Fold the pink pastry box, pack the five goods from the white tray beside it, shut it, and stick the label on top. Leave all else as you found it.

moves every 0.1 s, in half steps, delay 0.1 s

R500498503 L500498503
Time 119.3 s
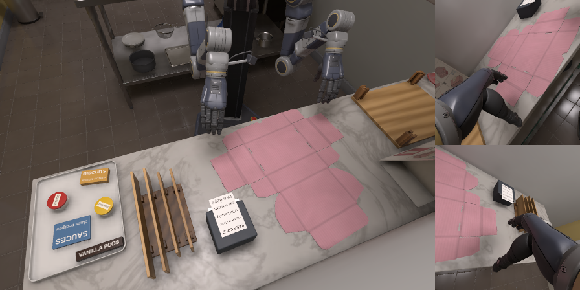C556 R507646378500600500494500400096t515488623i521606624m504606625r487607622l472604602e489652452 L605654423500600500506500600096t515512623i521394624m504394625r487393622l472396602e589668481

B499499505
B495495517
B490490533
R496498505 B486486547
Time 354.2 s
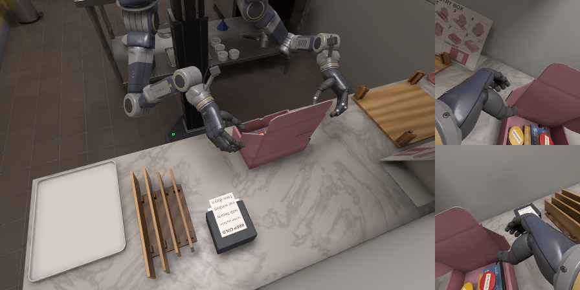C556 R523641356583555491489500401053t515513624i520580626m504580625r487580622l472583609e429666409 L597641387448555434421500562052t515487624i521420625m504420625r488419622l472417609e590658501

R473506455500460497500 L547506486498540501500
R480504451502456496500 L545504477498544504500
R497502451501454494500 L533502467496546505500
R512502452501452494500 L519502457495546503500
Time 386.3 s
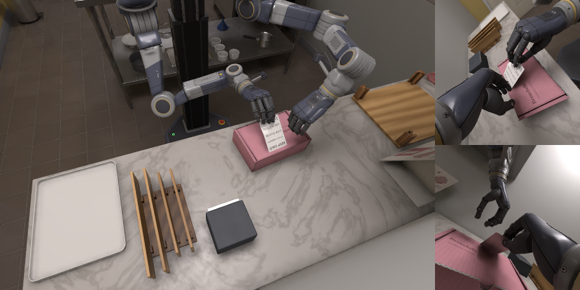C556 R551651381536553423523415452000t515543624i521553626m505555625r488550621l472551609e452668414 L574648375512599506589487543020t515471624i521435625m504435625r487435622l472433609e604608454

R490526514 L455520488
R491524511 L455522488
R492526513 L457522489e489506481
R494524512 L459520490e489502481
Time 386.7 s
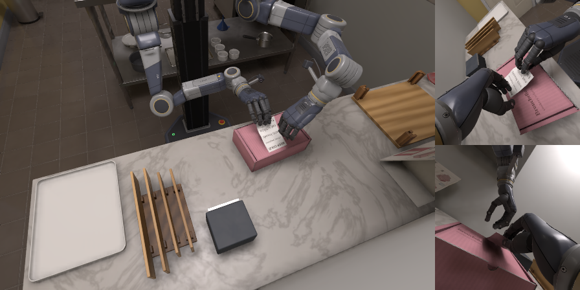C556 R549657384536553423523415452000t515543624i521553626m504554625r488550621l472551609e450670417 L566652372513599506590486542020t515471624i521435625m504435625r487435622l472433609e602610450

R495516506 L463520492497502500500
L469524495
L480526500
R498498501 L490526503500500500500
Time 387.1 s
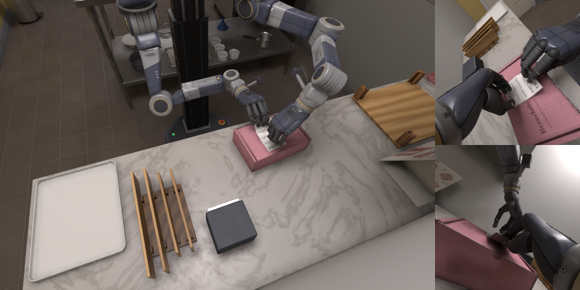C556 R549660386536553423523415452000t515543624i521553626m504554625r488550621l472551609e449672419 L559656370513599506590486542020t515471624i521435625m504435625r487435622l472433609e600612448

L495526503
L498526504
L498516504
hold
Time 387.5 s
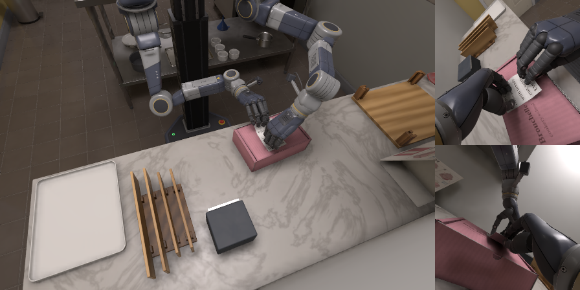C556 R549660386536553423523415452000t515543624i521553626m504554625r488550621l472551609e449671419 L557663370512599505590487541020t515471624i521436625m504435625r487435622l472433609e600615448

Li501498501
hold
Rt501508497i500493497m500497498 Li501497502
Rt500503499i500498499m500499499
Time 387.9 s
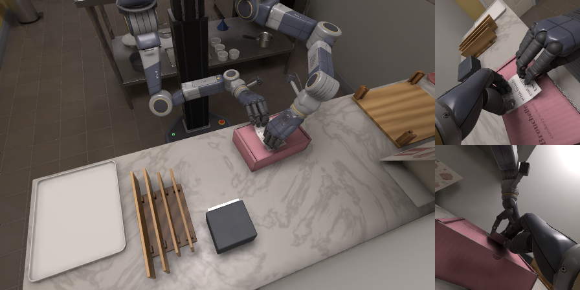C556 R549660386536553423523415452000t515543624i521553625m504554625r488550621l472551609e449671419 L557663370512599505590487542019t515471624i521437624m504436625r487435622l472433609e600616448

Rt500499500i500501500m500501500r500501500l500501500 Li501496502
Rt500498500i500503500m500502500r500502500l500503500 L501508504
Rt500497500i500504500m500504500r500504500l500504500 Li501495501
Rt500496500i500505500m500505500r500505500l500505500
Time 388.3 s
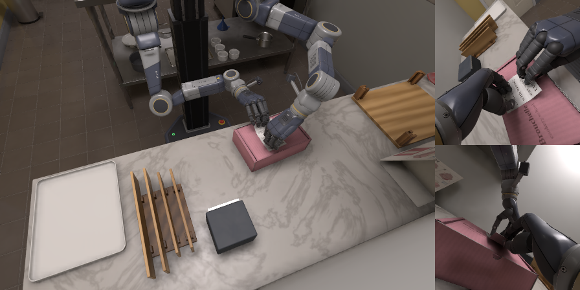C556 R549660386536553423523415452000t515541625i521554625m504555625r487551621l472552609e449671419 L557663370512599505590487542019t515471624i521437625m504435625r487435622l472433609e600616448

Rt500487499i500510500m500511500r500513501l500514500 Li500495501
Rt500487499m500507501r500512501l500512500 Li500495501
Rt501488498 Li500494501
Rt501493499m500501500l501504500
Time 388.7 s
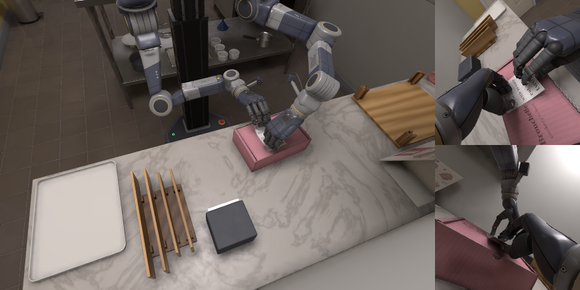C556 R549660385536553423523415452020t515529624i521564625m504565625r487563622l472564609e449671419 L557663370512599505590487542020t515471624i521437625m504435625r487435622l472433609e600616448

hold
R497498507500500500500r500501500 Li500494502
Rt500498500
Rt500499501 Li501494502
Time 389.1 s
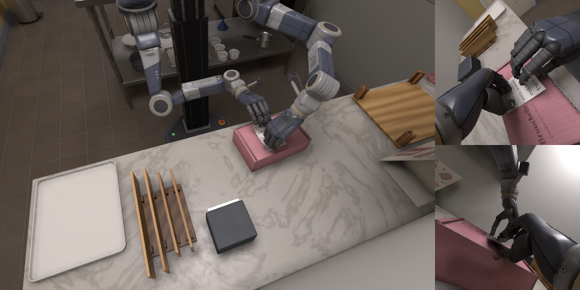C556 R549660385536553423522415452026t515525623i521566625m504566625r487566622l473568609e449671419 L557663370512599505590487542020t515471624i521436625m504436625r487435622l472433609e600616448

R497500507 Li501493502
R492498516t500500501
R487496527t500500501
R483494534t500501500
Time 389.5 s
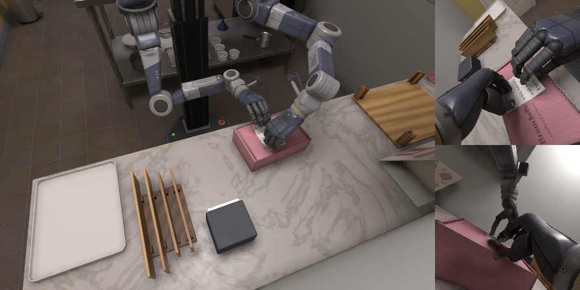C556 R549660386536553423522415452026t515525624i521566625m504566625r487566622l473568609e449672419 L557663370512599505590487542020t515471624i521436625m504435625r487435622l472433609e600616448

R478492538503498500500
R459482529511496505500t500502499e471510518 Li499493501
R440470513520494510500t499502500
R429466490528492515500t499502500
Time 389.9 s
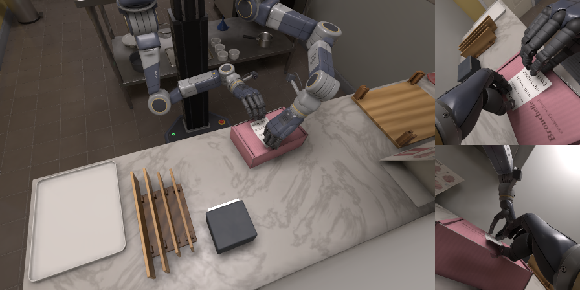C556 R543658393536556425524417450025t516526624i521566625m504566625r487566622l473568609e445674423 L557663371512599505590487541020t515471624i522435626m504435625r487435622l472433609e600616448

R424466476530490515500 L500506500i499494501
R421468465535488514500t500501500e460502506 L498494504
R420474457537486513500e465492486 L497482512
R418480451537486513500e467484467 L489480525i500499500
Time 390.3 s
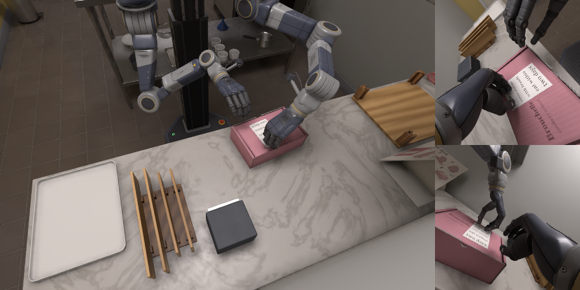C556 R527652389534575443537434435023t515528624i521566625m504566625r487567622l473568609e435676427 L557662371512599506590486541022t515471624i521432626m504435625r487435622l472433609e600615448

R418486448539484514500e465474451 L482488537i501505499
R420486447539484514500e461464439 L482500537i501506499
R419488445539484514500e457456437 L485512528
R420490444541484513500 L492520516
